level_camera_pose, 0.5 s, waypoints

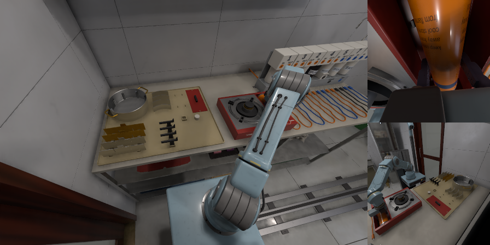R 518 600 627, 0 100 0, 98 0 20, 53. Base. Head -12 51. Camera 648, 0 77 64, 100 0 0
R630650407500600500598500520053 B500500500 E500500

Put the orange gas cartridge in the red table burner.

R630651407500600501598500520068
